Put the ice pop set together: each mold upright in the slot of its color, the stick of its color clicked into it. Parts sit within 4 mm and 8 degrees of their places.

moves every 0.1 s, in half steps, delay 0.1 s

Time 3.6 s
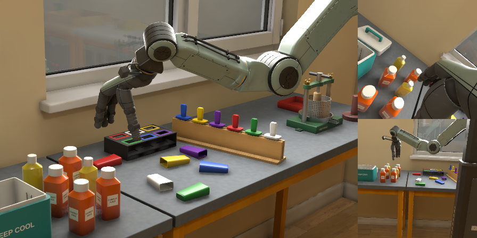C517 R467614601500600500428500569115t519487648i527625649m505626650r484626645e566581621

hold
Rm500498500
Ri497500500m500477498r500488501
Ri495500500m501448482r500451492
Ri493500499m502436455r502430465
Rm502454450r503441438
Rm502481465r503473445
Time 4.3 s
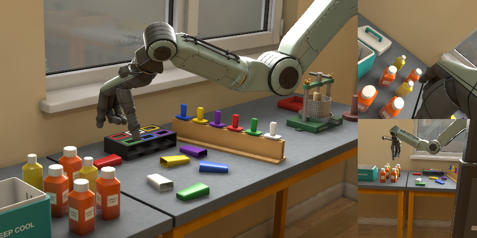C517 R467614601500600500428500569083t519487647i520622650m507557608r486553610e566581621

hold
Rm500498492r500500491
Ri500501500m500500494
R517500515t500503501i500497500m500500496
R543502536500502500500t500507501i500493500
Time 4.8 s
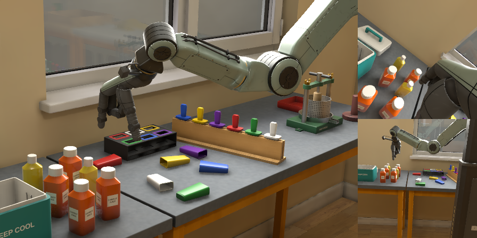C517 R469614602500600500428500569080t520488648i520620650m508553590r486548580e567582621

R565514553500504500500t500510501i500491500
R576526562500504500500t500511500i500491500
R578538564500504500500t500510500i500490500
R576546562500504498500t500510500i500490500
R574550562502504498500t500510500i500489500
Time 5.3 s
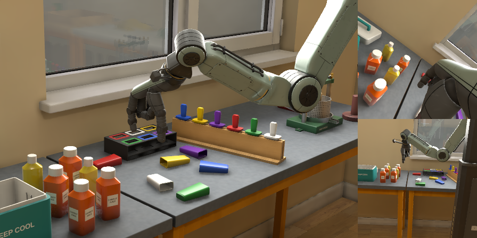C517 R489622618499600499431500572055t520504649i520604650m508553590r487548580e586597633

R573552560502504498500t500511500i500495500
R573554558500504498500t499500500i500499500
R571556558500504500500t500508500i500490500m500500498r500500499
R569560556502504500500t500501500i500498500m500499500r500501500
R567564554502504500500t500504500m500500501
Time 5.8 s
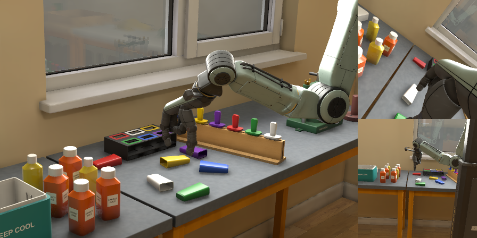C517 R509637635500600500433500574039t520514649i520593650m508552589r487548579e609606645

R561570551500504500500t500501500m500500501r500500501
R554574546500504500500
R541572535
R526566520500502500500
R511546507500502500500
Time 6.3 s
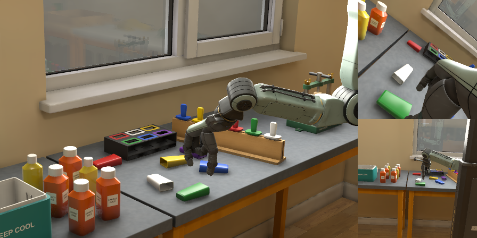C517 R522657645500600500435500576040t519515649i520596650m508552590r487548580e627608652

R502520502
hold
hold
R500502500
R500526502t500504500i500496500
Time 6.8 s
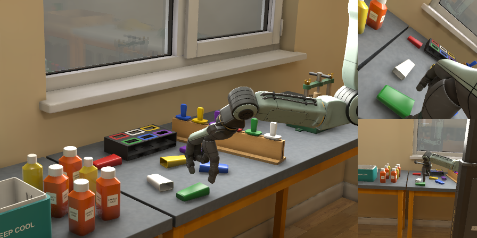C517 R523660645500600500436500577040t519515649i520596650m508552590r487548580e627608652

R500548504t500505500i500495500
R500550504t500505500
R500540502t500504500i500495500
R500522502500500500500t500504500i500495500
Rt500504500i499495500
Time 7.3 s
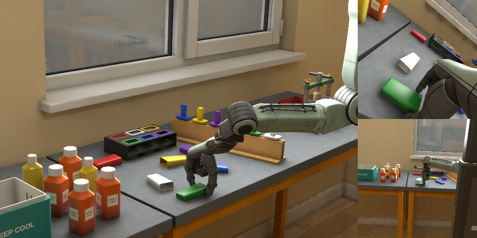C517 R523671646500600500436500577030t519522649i520589650m508552590r487548580e627608652

Rt500504500i500495500
Rt500504500i500495500
R500496498t500501500i500498500r500500499
R498478498m500500498r500500498
R496458496
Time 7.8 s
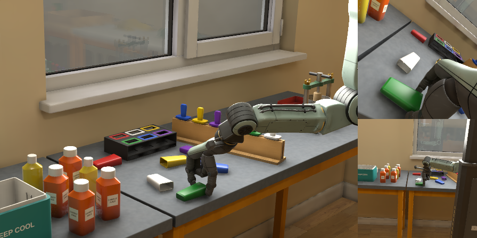C517 R522669646500600500436500576027t519523649i520587650m508552589r487548579e627608652

R491438493m500500498r500500498
R487426489
R485428487
R485440487
R491466493
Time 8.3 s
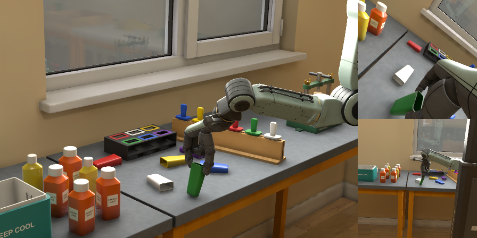C517 R519651643500600500436500577027t519523649i520587650m508552587r487548577e623608650

hold
hold
hold
hold
R485482517502484498500t501505499i501495499m500500499r500500499
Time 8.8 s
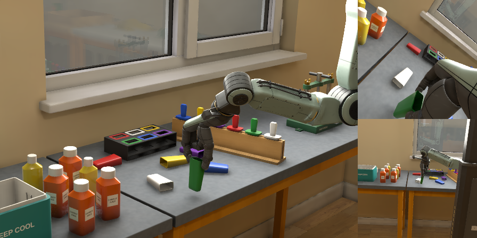C517 R519649643500600500436500577027t519523649i520587650m508552587r487548577e622608650

R471466539504468498500t501508498i501493498m500500496r500500497
R459466556504460498500r500500497
R453474566504454498500t501509499i501492499m500500496r500500497
R450476569504452500500m500500496r500500497
R448480569504454502500r500501497
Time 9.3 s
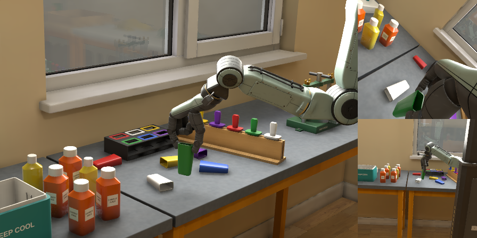C517 R508641658502600504411500546025t520525649i520586650m508552582r487548573e618607651

R448484571504454502500t500508499m500500496r500501497
R448486571504454502500m500500496r500501497
R450486573506454501500
R450486573506452501500m500501498r500501498
R446486573504450502500
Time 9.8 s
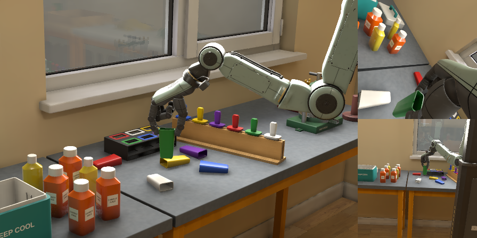C517 R494637679499600508400499502025t519525649i520586650m508553576r487550569e604605658

R444488577504450502500
R443488581506448503500m500501500r500501499
R447490579504450504500
R450492573504454504500
R455494564504458504500
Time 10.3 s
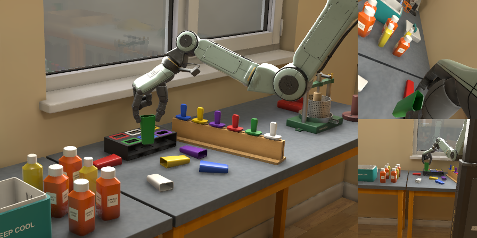C517 R478635700493599510411498455026t519525649i520586650m508554576r486551567e583594675

R461496556504462504500
R464498551502466504500
R468504547502470502500
R473516538502476502500
R484518525502484502500
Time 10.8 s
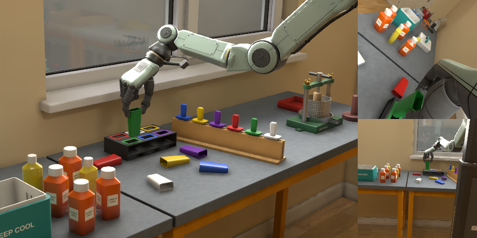C517 R468636714487599509429498430026t519525649i520586650m508554576r486551567e567579689

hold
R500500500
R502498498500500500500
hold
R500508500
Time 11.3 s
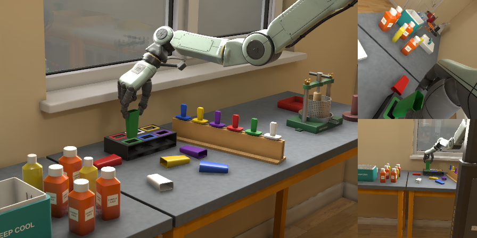C517 R468637715487599509431498427026t519525649i520586650m508554576r486551567e565576691

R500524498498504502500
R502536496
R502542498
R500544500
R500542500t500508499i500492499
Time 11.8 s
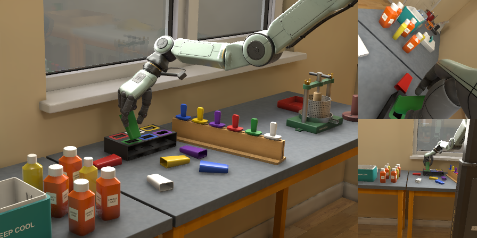C517 R468647715486599509430497429016t520531648i521579649m508554576r486551567e565576691

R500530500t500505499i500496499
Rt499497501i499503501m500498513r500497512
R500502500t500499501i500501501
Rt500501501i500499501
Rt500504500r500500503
